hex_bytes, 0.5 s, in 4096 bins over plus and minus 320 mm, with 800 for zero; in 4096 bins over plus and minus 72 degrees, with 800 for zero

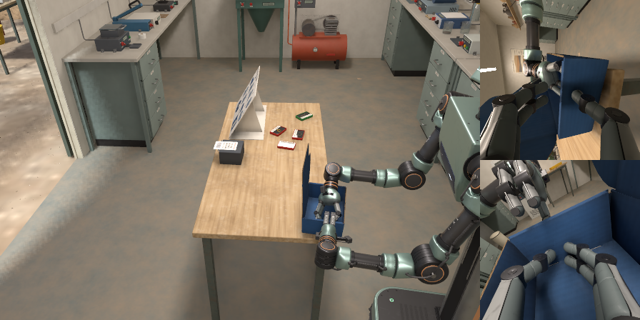R 305 1119 1181, -22 41 -88, -86 34 37, 12, tips 0 -15 145, 12 14 146, -12 14 146. L 301 1070 1133, 24 26 94, -7 96 -26, 36, tips 0 27 145, 12 -26 146, -12 -26 147. Base. Camera 1955, -2 56 83, 100 4 0

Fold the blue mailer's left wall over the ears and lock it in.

8117FA7F7800800800DD58008008008008008008008008007FE820804800800800BFC800800800800800800800800800800800800
